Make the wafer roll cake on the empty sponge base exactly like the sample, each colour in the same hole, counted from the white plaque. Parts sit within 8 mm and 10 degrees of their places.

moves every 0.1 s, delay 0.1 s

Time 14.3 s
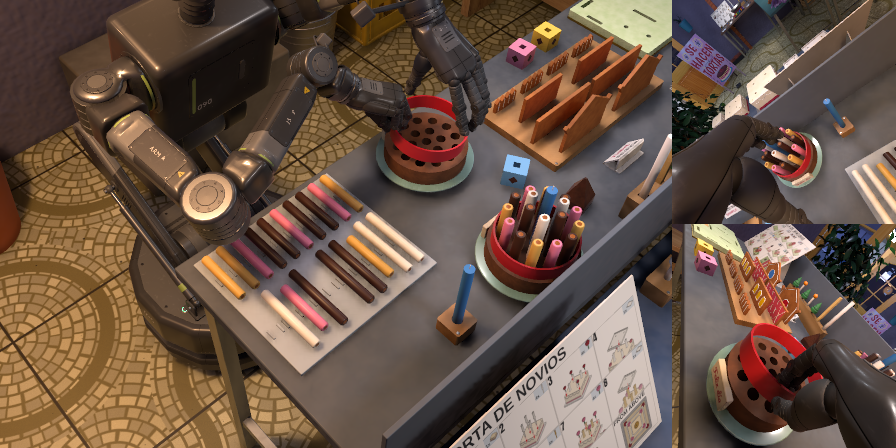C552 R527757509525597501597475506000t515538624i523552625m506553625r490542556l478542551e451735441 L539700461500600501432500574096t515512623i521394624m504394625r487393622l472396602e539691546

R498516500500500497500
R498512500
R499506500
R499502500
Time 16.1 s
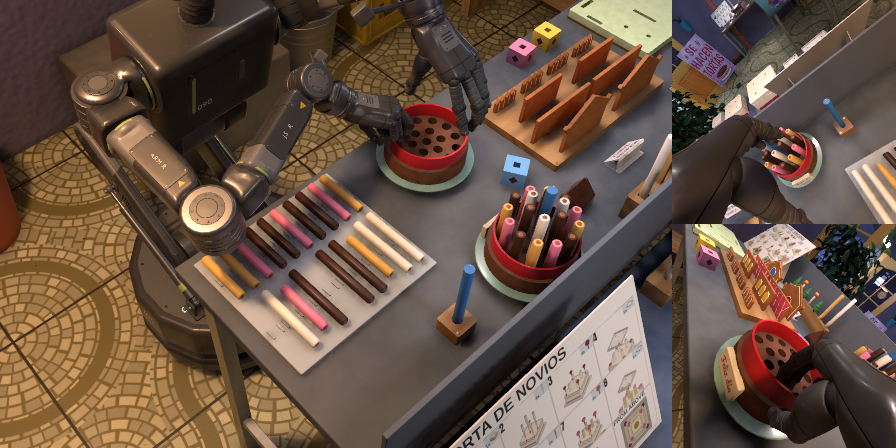C552 R527764509529596501596471506024t515526624i523565626m507566625r490540563l478540556e449742440 L539700461500600501432500574096t515512623i521394624m504394625r487393622l472396602e539691546

R498486501r500500502e496498506 L497485502e499497495
R498480501499500499500r500500502e493494508 L497479502499500499500e497492494
R498476501r500500502l501500501e492490509 L497475502e494487495
R498471500e492486509 L498471501e492483494
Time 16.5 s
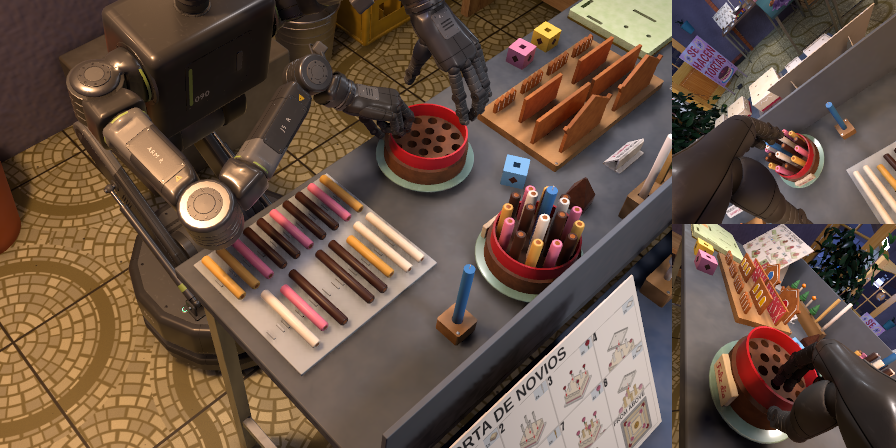C552 R526759509529596500595471506024t515527624i523566626m507566625r490540565l478540558e448740442 L539694462501600500432501574096t515512623i521394624m504394625r487393622l472396602e539689545

R499469500e492484510 L498469500e490481494
R499471500l500499501e492482509 L498471500e490480495
R499474500e492481508 L499474500e491480497
R499477500e492482507 L499478500e493481499
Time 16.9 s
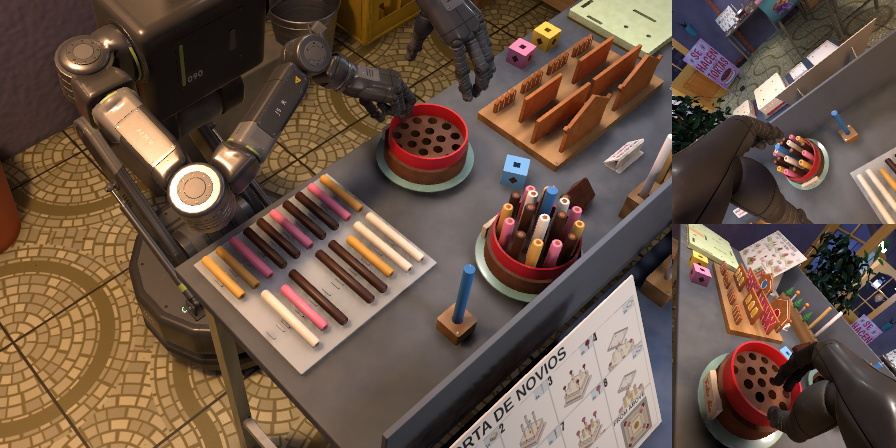C552 R526747509529596500595471506024t515527624i523566626m507566625r490540566l479539559e445734446 L538683462501600500432501574096t515512623i521394624m504394625r487393622l472396602e535681543

R499477500e492481507 L500478500e493481499
R499476500e493480507 L498476500e493480499
R499475500e493480507 L498475500e492480498
R499475500e494480507 L499475499e492479498
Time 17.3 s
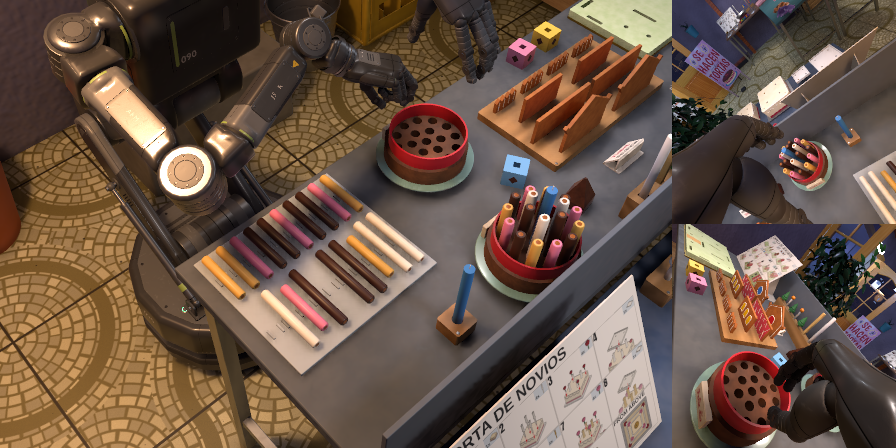C552 R526739509529596500595471506024t515527624i523566626m507566625r490540566l479539560e442727449 L538674462501600500432501574096t515512623i521394624m504394625r487393622l472396602e532674543

R499476500e494481506 L499476499e493480498
R499477500e495481506 L499477500e493480498
R499478500e495482506 L499478500e494481498
R499477500e495482506 L500478500e494480498
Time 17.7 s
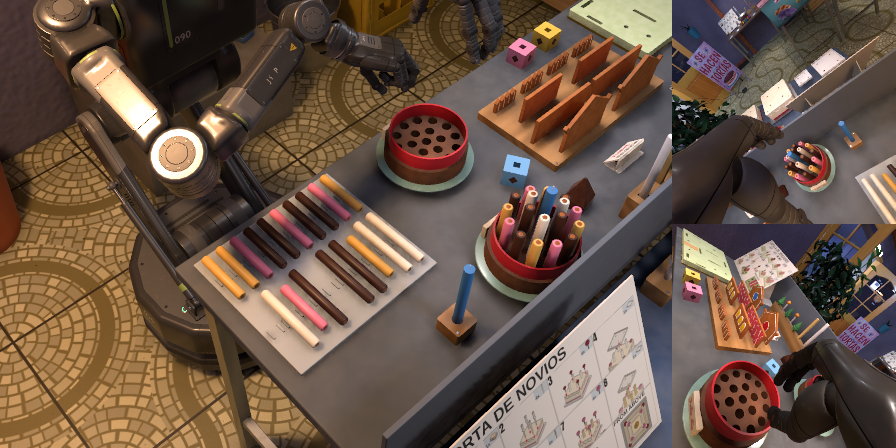C552 R526730509529596500595471506024t515527624i523566626m507566625r490540566l479539560e440719451 L539665462501600500432501574096t515512623i521394624m504394625r487393622l472396602e529666542

R499477500e495482506 L499478500e494481498
R499477500e496482506 L499478500500500500500e494481497
R499477500e496482506 L499477499e494480497
R499477501e497482506 L499477499e494480496
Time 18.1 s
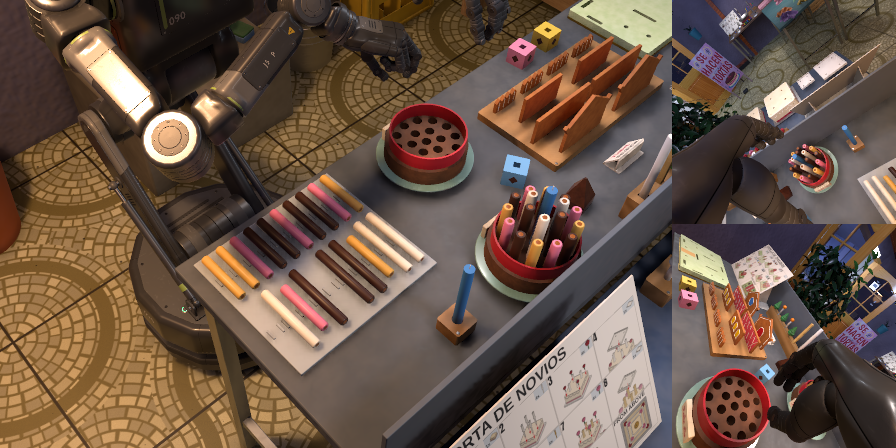C552 R526721509529596500595471506024t515527624i523566626m507566625r490540566l479539560e438712453 L539657462501600500432500574096t515512623i521394624m504394625r487393622l472396602e527658542

R499477500501500500500e497483506 L499477500500500500500e495481496
R499477500e498484506 L499478500e495482495
R499479500e498487507 L499479500e496484495
R499484500e497490507 L499484499e498488496
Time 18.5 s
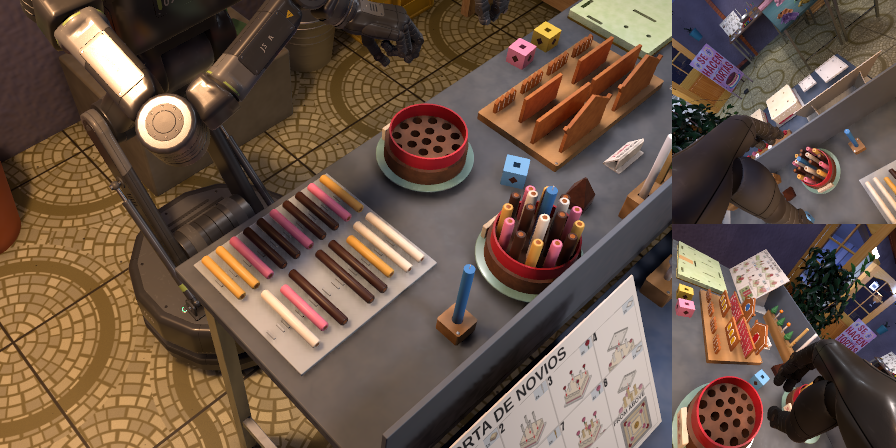C552 R527713509529596501595471506024t515527624i523566626m507566625r490540566l479539560e437705455 L539649462501600500432500574096t515512623i521394624m504394625r487393622l472396602e525651541

R499489500e498496507 L499489500e499494496
Re499501505 L499495500e499499496
Le499502497
hold
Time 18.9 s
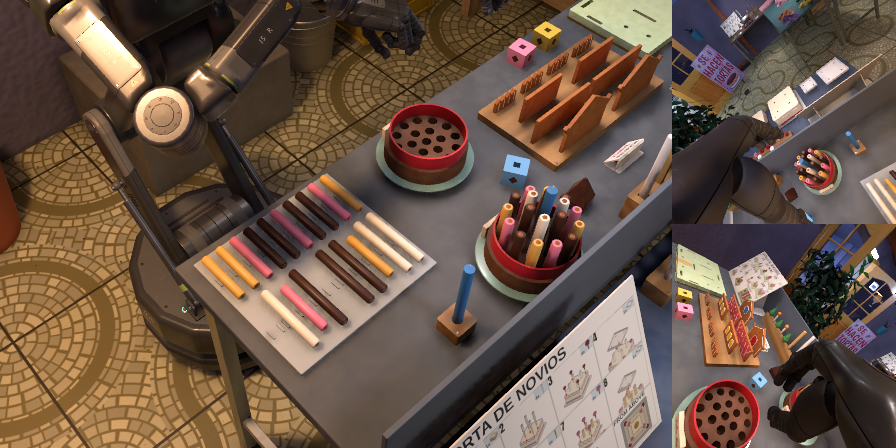C552 R527710509529596501596471506024t515527624i523566626m507566625r490540566l479539560e436703458 L539646461501600500432500574096t515512623i521394624m504394625r487393622l472396602e525648539

hold
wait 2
Lm500502500
Li498500500m500519499r500511501l500502501
Li496500500m500544485r500542494l502524507
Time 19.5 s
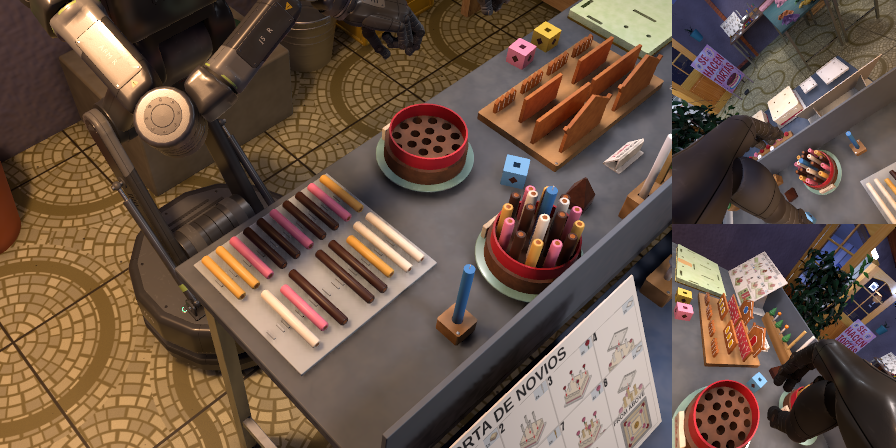C552 R527710509529596501595471506024t515527624i523566626m507566625r490540566l479539560e436704458 L539646461501600500432500574096t515512623i521394624m504394625r487393622l472396602e525648539

Li495500500m501556462r502564467l506554496
Lm502542456r503552448l507562468
Li498500500m502519468r502525453l504539454
hold
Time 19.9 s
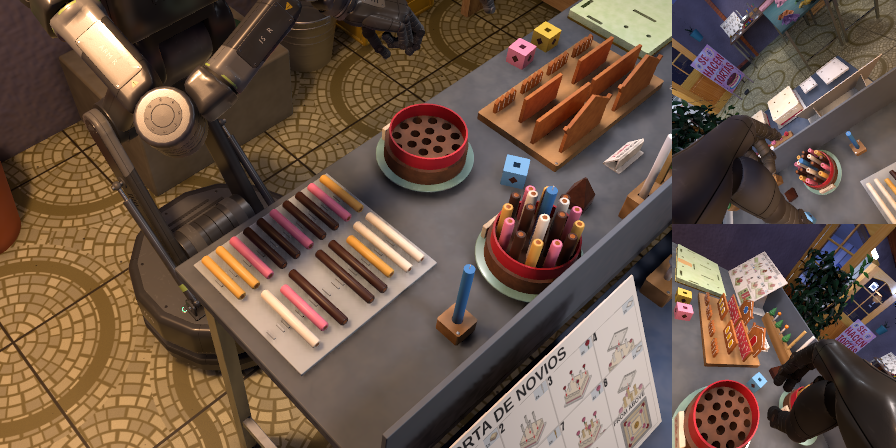C552 R527710509529596501595471506024t515527624i523566626m507566625r490540566l479539560e436704458 L539646461501600500432500574076t515512623i517395624m505447601r488449604l476436606e525648539

Lm501502493l500499483
Li500501500m500500495r500499497l501500495
R494498496501500500500 L499502504500501499500t500494501i500506501l501500497
R487497489503501500500 L500507510500503498500t500489501i500511501e512506511
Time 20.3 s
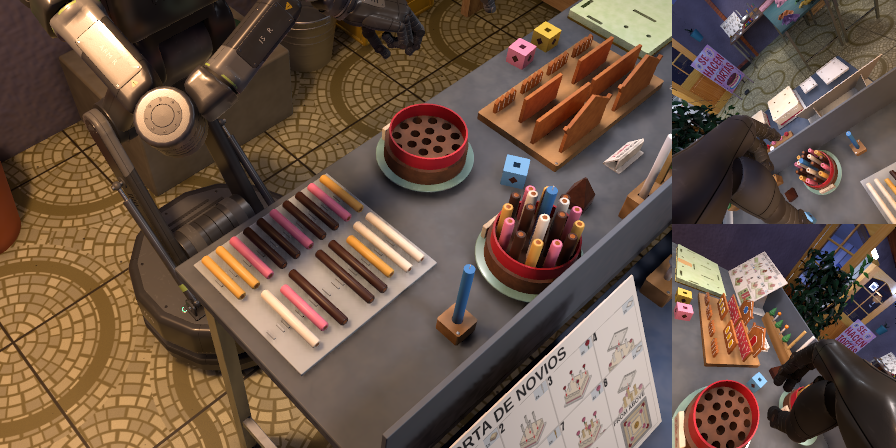C552 R527710509529596501595471506024t515527624i523566626m507566625r490540566l479539560e436704458 L539646461501600500432500574071t515512623i516395624m506457576r490460567l478461561e525648539

R478495481506501499500 L502516518500506496500t500488501i500514501e522514522
R472493475508502499500 L504523526501508495500t500487500i500514500
R465492468510502499500 L505531534501511493500t499487500i499513500
R459491462512503498500 L506536539501513491500t499487500i499513500
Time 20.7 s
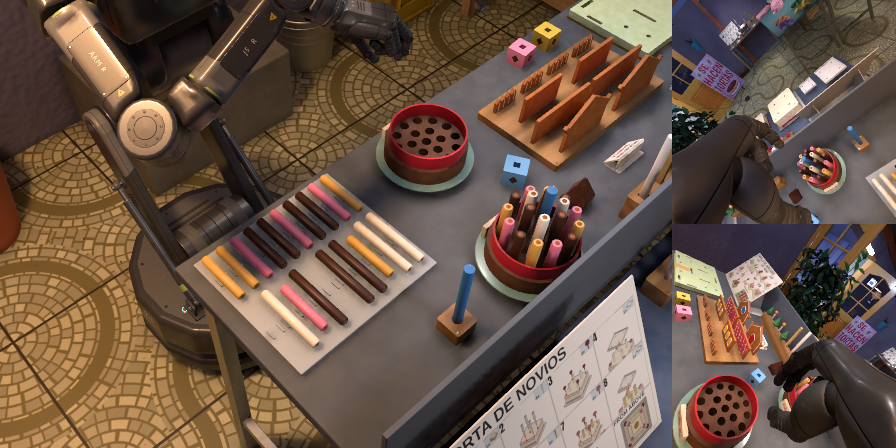C552 R520709503530595507595470503024t515527624i523566626m507566625r490540566l479539560e429706453 L541651467505600500437503578051t515499624i516411625m506456574r490459566l479461560e532654546

R455491458513503498500 L507540543500515490500t500487500i500513500
R453490457514503498500 L507541545501515490500t500488500i500512500
R454490458514502498500 L507540545501516490500t500490500i500512500
R454491458514502498500 L507541545501516490500t500491500i500504500
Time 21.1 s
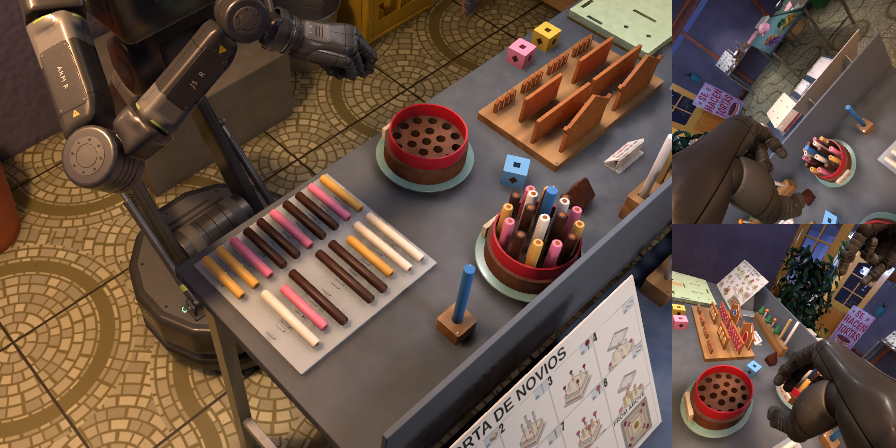C552 R504705488533592521594467494024t515527624i523566626m507566625r490540566l479539560e408711444 L544666482518598498453510588027t515483624i515426625m506456574r490459566l479461560e543669564

R454491456514503498500 L508542545501516490500t500492500i500505500e508530566
R454491457514503498500 L508542545501516490500t501496499i501507499l500500499e502530569
R454491457514503498500 L508541545501516489500t502483495i503522494m500500497r500500497l500500498e495527569
R454492458514503498500 L508542545501516489500t500499500i500501500m500500501r500501500l500501500e489522575
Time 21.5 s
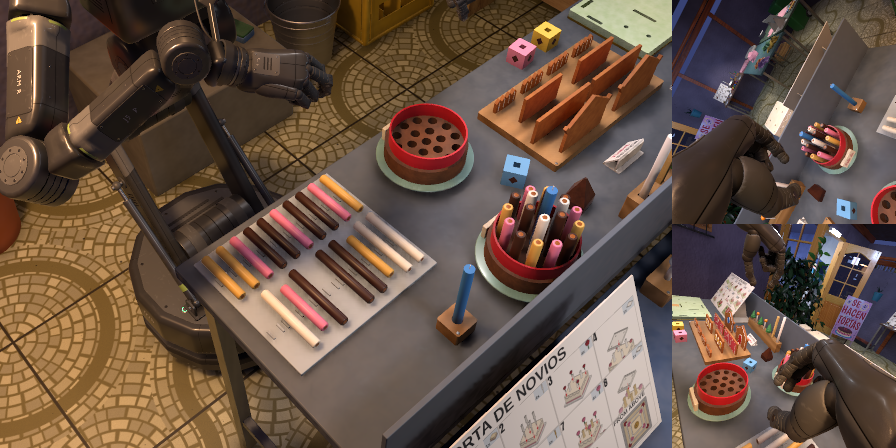C552 R489702474537587534593466485024t515527624i523566626m507566625r490540566l479539560e383712441 L548680497529595495472514595015t515474624i515432625m506456574r490459566l479461560e547681589

R454491457514503498500 L508542544501515489500t501487497i501510497m500500499r500500499l500500499
R454491457514503499500 L507544545501515490500t499506502i498488503m500500502r500500501l500500501
R454491458514502499500 L505543543501516490500
R455491458514502498500 L502545541501517489500t499508502m500500501r500500501
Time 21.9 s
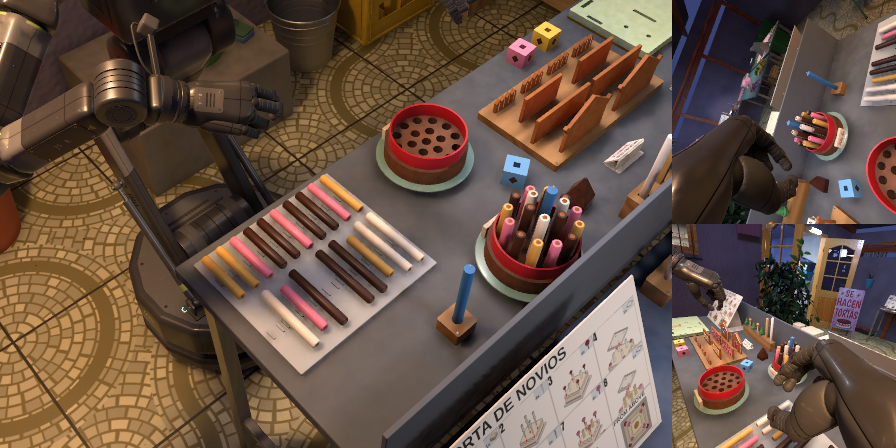C552 R469698457541577549591468474024t515527624i523566626m507566625r490540566l479539560e360709443 L552699516543590487497515599000t516464622i516444623m506456573r490460565l478461559e541687618

R457493460513502498500 L495548535501518488500
R462494464512502498500 L486550527500519488500i500499500
R469495470510502499500 L474547513500518489500
R476496476508501499500 L464540496500516490500
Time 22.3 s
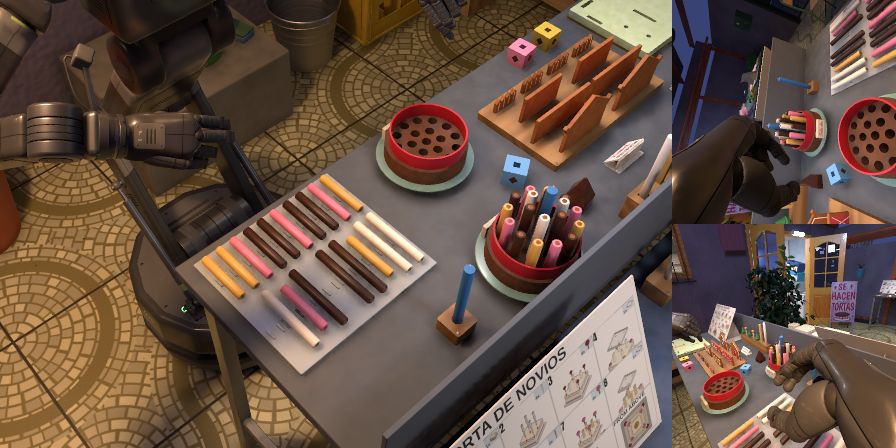C552 R453695443545566560589470466024t515527624i523566626m507566625r490540566l479539560e346706448 L551717530552582477522513597011t515472624i515435625m506456575r490460566l478461560e529675641

R485498484505501500500 L457530480501512492500
L455521469500509495500
L455514464500506496500
R501500500 L454511462500505497500e517556454
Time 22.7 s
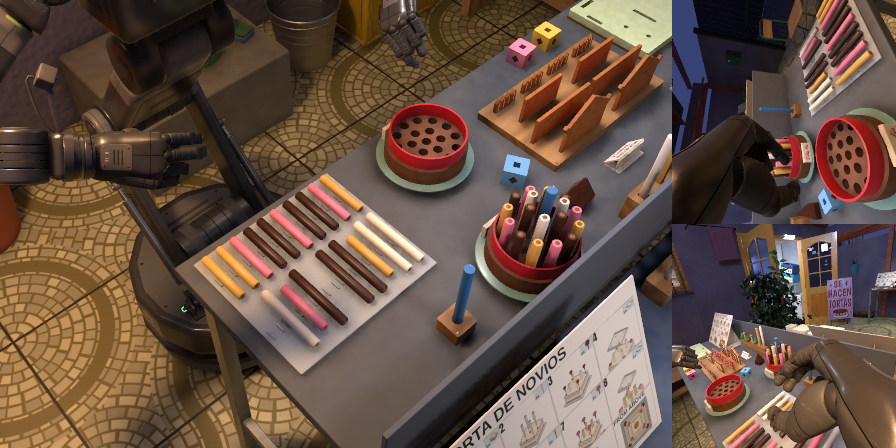C552 R446693436547561564588471462024t515527624i523566626m507566625r490540566l479539560e342706450 L538729526556577469539509592012t515472624i515435625m506456575r490460566l478461560e531682637

L453510461500505497500
L453509461500505497500
L454510461500505497500
L454509461500505497500
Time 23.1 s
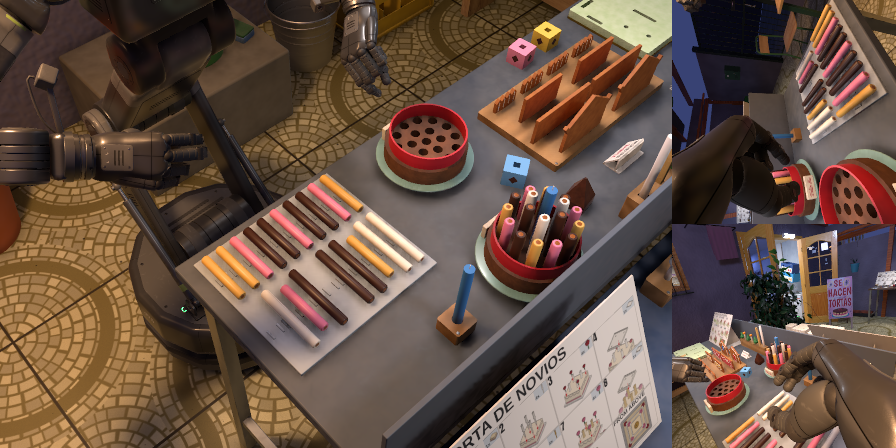C552 R446694436547561564588472462024t515527624i523566626m507566625r490540566l479539560e342705450 L518734510557574464547507588012t515472624i515435625m506456575r490460566l478461560e536703618

R500499500 L454509461500505496500
L454509462500505496500
L454510462500505497500
L454510463500505497500e478525440
